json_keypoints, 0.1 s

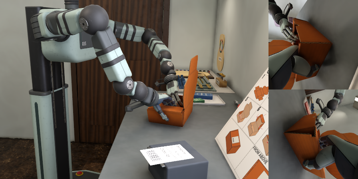R 535 -102 41, 49 25 -83, 6 95 32, 48, tips 10 13 105, 16 77 104, 4 71 105, -10 82 102. L 538 96 20, 49 1 -87, -4 100 -1, 3, tips 11 -31 102, 20 -46 103, 4 -48 103, -10 -50 101. Base. Camera 737 -1059 390, -33 91 -25, 94 34 1
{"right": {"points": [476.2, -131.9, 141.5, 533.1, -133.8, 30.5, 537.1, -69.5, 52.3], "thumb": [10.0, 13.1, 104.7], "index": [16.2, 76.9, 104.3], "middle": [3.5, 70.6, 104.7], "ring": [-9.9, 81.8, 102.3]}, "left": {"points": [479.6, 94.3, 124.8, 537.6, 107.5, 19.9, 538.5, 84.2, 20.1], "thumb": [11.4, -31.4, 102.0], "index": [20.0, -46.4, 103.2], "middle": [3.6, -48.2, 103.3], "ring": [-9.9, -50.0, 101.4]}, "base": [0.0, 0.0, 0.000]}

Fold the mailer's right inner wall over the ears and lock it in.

{"right": {"points": [476.0, -134.9, 130.0, 532.8, -128.9, 21.1, 536.4, -79.1, 38.6], "thumb": [12.0, 26.1, 103.7], "index": [16.2, 66.9, 105.3], "middle": [3.5, 70.0, 104.8], "ring": [-9.9, 78.8, 102.3]}, "left": {"points": [479.5, 95.5, 111.7, 535.2, 108.7, 5.8, 536.0, 88.2, 5.7], "thumb": [17.4, -59.5, 86.5], "index": [16.9, -32.9, 96.8], "middle": [3.9, -41.2, 100.6], "ring": [-9.6, -47.7, 100.1]}, "base": [0.1, 0.0, 0.000]}
